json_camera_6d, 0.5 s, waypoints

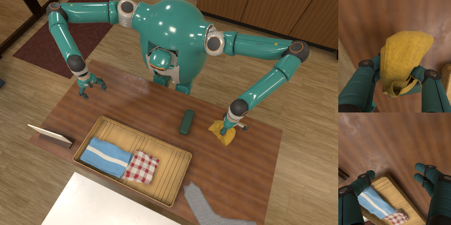R -398 -108 1071, 0 44 90, 81 -53 25, 79, tips 0 -49 146, 12 48 147, -12 48 146. L 290 86 1029, 2 45 89, -62 71 -34, 7, tips 0 19 145, 12 -4 147, -12 -5 147. Base. Camera 1878, 0 -44 -90
{"right": {"position": [-0.398, -0.108, 1.071], "rotation": [-0.588, -0.728, 0.354, 0.809, -0.530, 0.254], "gripper": 0.079, "thumb": [0.000, -0.049, 0.146], "index": [0.012, 0.048, 0.147], "middle": [-0.012, 0.048, 0.146]}, "left": {"position": [0.290, 0.086, 1.029], "rotation": [0.784, 0.549, -0.289, -0.620, 0.705, -0.343], "gripper": 0.007, "thumb": [0.000, 0.019, 0.145], "index": [0.012, -0.004, 0.147], "middle": [-0.012, -0.005, 0.147]}, "base": [0.000, 0.000, 0.000]}

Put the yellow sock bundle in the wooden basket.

{"right": {"position": [-0.398, -0.108, 1.071], "rotation": [-0.588, -0.728, 0.354, 0.809, -0.530, 0.254], "gripper": 0.080, "thumb": [0.000, -0.049, 0.146], "index": [0.012, 0.048, 0.147], "middle": [-0.012, 0.048, 0.146]}, "left": {"position": [0.206, 0.129, 0.985], "rotation": [0.463, 0.789, -0.403, -0.886, 0.417, -0.202], "gripper": 0.000, "thumb": [0.000, -0.011, 0.130], "index": [0.012, 0.017, 0.134], "middle": [-0.012, 0.018, 0.134]}, "base": [0.000, 0.000, 0.000]}
